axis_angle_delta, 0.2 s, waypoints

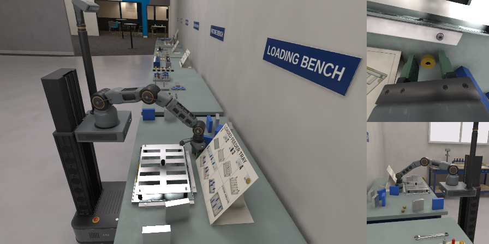R 633 -168 16, 0 0 -100, -37 93 0, 46. Base. Camera 456 -1162 779, 7 88 -47, 100 -6 4

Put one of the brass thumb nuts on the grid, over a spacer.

position: 0.0 0.0 -0.2; rotation: -0.28 -0.95 -0.11 0.2; gripper: 1.0
base: 0.0 0.0 0.0
